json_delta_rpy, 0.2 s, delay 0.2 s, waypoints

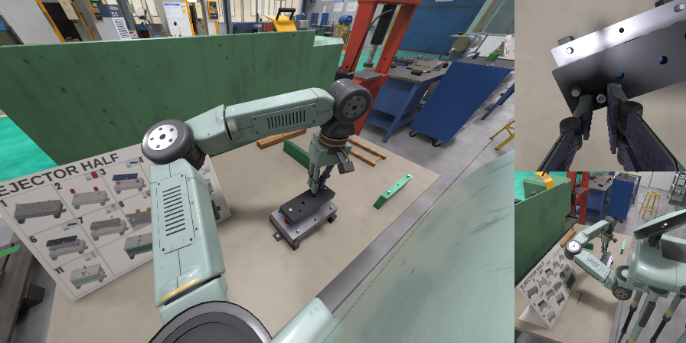R 414 -398 130, 0 0 -100, 37 93 0, 14. Base. Camera 225 -48 504, 61 -42 -67, -57 -82 0

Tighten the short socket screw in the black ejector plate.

{"arm": {"position": {"x": -1.0, "y": 5.6, "z": 0.0}, "rotation": {"roll": 0.0, "pitch": 0.2, "yaw": 53.5}}, "base": {"forward": -0.1, "left": 0.2, "turn_left": 0.0}}
